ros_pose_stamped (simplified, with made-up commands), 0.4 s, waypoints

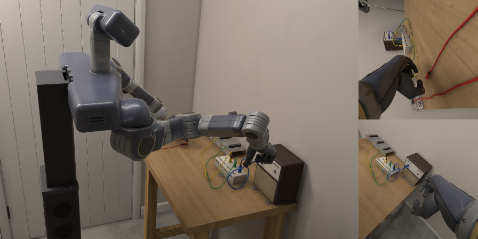R 501 -222 254, -7 20 -98, 94 34 0, 15, tips 18 26 106, 17 68 108, 6 44 74, -10 40 66, -21 39 60. L 530 393 37, 69 5 -72, -8 100 0, 12, tips 18 -28 106, 18 -66 108, 6 -43 74, -10 -40 66, -21 -39 60. Base. Camera -156 -1070 867, 37 84 -41, 93 -37 7
right_pose: {position: {x: 0.5012, y: -0.2222, z: 0.2536}, orientation: {x: -0.569, y: -0.815, z: -0.060, w: 0.088}}
right_gripper: {position: 0.0148}
right_thumb: {thumb_x: 0.0175, thumb_y: 0.0259, thumb_z: 0.1061}
right_index: {index_x: 0.0172, index_y: 0.0678, index_z: 0.1076}
right_middle: {middle_x: 0.0064, middle_y: 0.0436, middle_z: 0.0744}
right_ring: {ring_x: -0.0099, ring_y: 0.0402, ring_z: 0.0662}
right_little: {little_x: -0.0215, little_y: 0.0392, little_z: 0.0598}
left_pose: {position: {x: 0.5300, y: 0.3935, z: 0.0369}, orientation: {x: -0.037, y: 0.926, z: 0.015, w: 0.374}}
left_gripper: {position: 0.0122}
left_thumb: {thumb_x: 0.0175, thumb_y: -0.0276, thumb_z: 0.1065}
left_index: {index_x: 0.0176, index_y: -0.0662, index_z: 0.1078}
left_middle: {middle_x: 0.0061, middle_y: -0.0434, middle_z: 0.0740}
left_ring: {ring_x: -0.0097, ring_y: -0.0402, ring_z: 0.0660}
left_little: {little_x: -0.0211, little_y: -0.0386, little_z: 0.0600}
base: {forward: 0.0000, left: 0.0000, turn_left: 0.000}

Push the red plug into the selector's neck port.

right_pose: {position: {x: 0.5010, y: -0.2219, z: 0.2537}, orientation: {x: -0.569, y: -0.815, z: -0.060, w: 0.088}}
right_gripper: {position: 0.0151}
right_thumb: {thumb_x: 0.0174, thumb_y: 0.0258, thumb_z: 0.1060}
right_index: {index_x: 0.0172, index_y: 0.0684, index_z: 0.1072}
right_middle: {middle_x: 0.0063, middle_y: 0.0439, middle_z: 0.0745}
right_ring: {ring_x: -0.0100, ring_y: 0.0403, ring_z: 0.0657}
right_little: {little_x: -0.0212, little_y: 0.0392, little_z: 0.0599}
left_pose: {position: {x: 0.5314, y: 0.3946, z: 0.0240}, orientation: {x: -0.038, y: 0.926, z: 0.015, w: 0.374}}
left_gripper: {position: 0.0123}
left_thumb: {thumb_x: 0.0167, thumb_y: -0.0272, thumb_z: 0.1064}
left_index: {index_x: 0.0172, index_y: -0.0665, index_z: 0.1077}
left_middle: {middle_x: 0.0061, middle_y: -0.0437, middle_z: 0.0738}
left_ring: {ring_x: -0.0097, ring_y: -0.0403, ring_z: 0.0652}
left_little: {little_x: -0.0208, little_y: -0.0386, little_z: 0.0600}
base: {forward: 0.0001, left: 0.0001, turn_left: 0.000}
